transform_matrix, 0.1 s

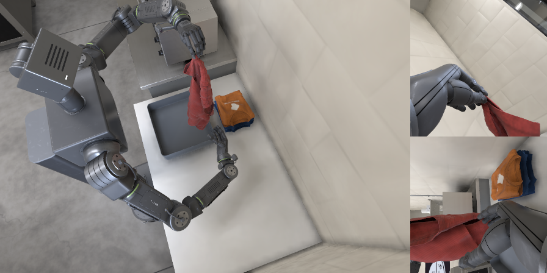R 467 -96 254, -33 85 40, 66 51 -54, 75, tips 12 -4 104, 18 83 105, 3 83 105, -10 83 103, -23 83 88. L 460 29 627, 5 -79 -62, -4 62 -79, 0, tips 14 -38 105, 19 -45 106, 2 -39 106, -10 -38 102, -23 -40 91. Base. Camera 309 -500 1208, 11 38 -92, 92 -38 -5
right matrix: 0.672 0.663 -0.330 0.467 -0.088 0.514 0.853 -0.096 0.735 -0.545 0.404 0.254; gripper: 0.075; thumb: 0.012 -0.004 0.104; index: 0.018 0.083 0.105; middle: 0.003 0.083 0.105; ring: -0.010 0.083 0.103; little: -0.023 0.083 0.088
left matrix: -0.998 -0.040 0.052 0.460 -0.065 0.616 -0.785 0.029 0.000 -0.787 -0.617 0.627; gripper: 0.000; thumb: 0.014 -0.038 0.105; index: 0.019 -0.045 0.106; middle: 0.002 -0.039 0.106; ring: -0.010 -0.038 0.102; little: -0.023 -0.040 0.091
base: 0.000 0.000 0.000

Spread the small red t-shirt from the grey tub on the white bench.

right matrix: 0.754 0.607 -0.252 0.456 -0.151 0.534 0.832 -0.065 0.640 -0.589 0.494 0.253; gripper: 0.074; little: -0.023 0.083 0.089
left matrix: -0.998 -0.040 0.052 0.460 -0.065 0.616 -0.785 0.029 -0.001 -0.787 -0.617 0.627; thumb: 0.016 -0.064 0.093; index: 0.016 -0.028 0.099; middle: 0.004 -0.032 0.102; little: -0.023 -0.041 0.091
